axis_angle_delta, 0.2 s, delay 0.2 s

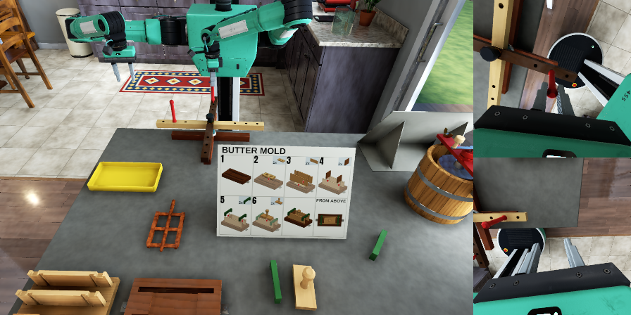R 404 -385 284, 0 0 -100, 15 -99 0, 46. L 266 -45 208, -1 -1 -100, -99 -14 1, 18. Base. Camera 1465 60 787, -76 1 -65, -1 100 2

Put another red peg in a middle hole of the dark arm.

right rotation: -0.99 -0.09 -0.09 0.1
left position: 0.0 0.0 -0.9; gripper: 1.6
base: 0.0 0.0 0.0
